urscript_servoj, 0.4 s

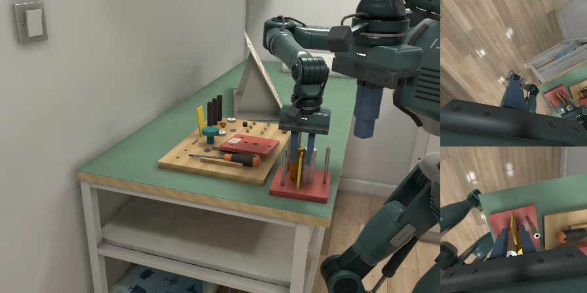R joints 93 25 -97 117 -91 83 27, 349 -46 898, 0 0 -100, 91 -42 0, 24. L joints 129 63 -104 108 -67 105 64, 389 306 1104, 0 0 -100, 32 -95 0, 0. Torso joints 356. Base. Camera 673 837 1310, -13 -91 -39, -99 14 1
servoj([1.6154, 0.4420, -1.6995, 2.0463, -1.5851, 1.4572, 0.4631]) # right
rq_move(200) # right
servoj([2.2503, 1.1053, -1.8077, 1.8777, -1.1651, 1.8369, 1.1155]) # left
rq_move(255) # left
set_torso([0.356])
set_base([0.000, 0.000, 0.0000])

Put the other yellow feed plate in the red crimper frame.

servoj([1.6207, 0.4426, -1.6945, 2.0473, -1.5781, 1.4614, 0.4629]) # right
rq_move(173) # right
rq_move(254) # left
